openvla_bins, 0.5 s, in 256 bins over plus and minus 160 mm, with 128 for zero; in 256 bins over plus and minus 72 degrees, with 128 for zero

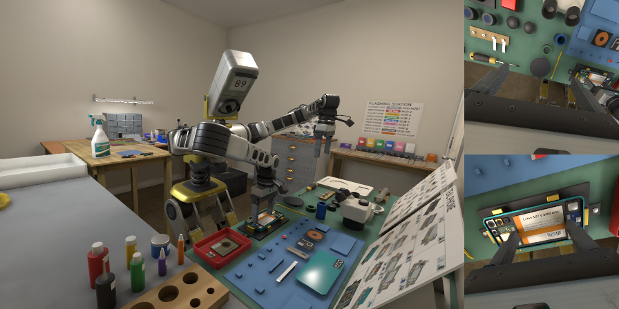R 114 225 810, -6 97 22, -68 12 -72, 84. L 380 -8 918, -6 97 22, -65 13 -75, 110. Base. Camera 430, 6 -97 -22

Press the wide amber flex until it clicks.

129 124 121 128 128 128 194 128 128 128 128 128 128 255 128 128 128
